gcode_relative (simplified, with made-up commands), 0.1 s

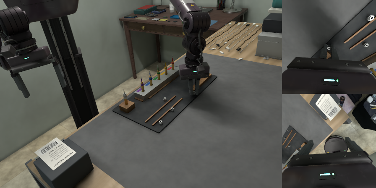R 461 -52 220, 16 7 -99, -16 -98 -10, 110. L 445 481 25, 0 0 -100, -33 -94 0, 12. Base. Camera 1133 91 539, -82 20 -54, 31 94 -13

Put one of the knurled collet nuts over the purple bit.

T2 G91 G1 X-1.5 Y-3.5 Z7.8 A0.0 B0.0 C2.2 S0.3
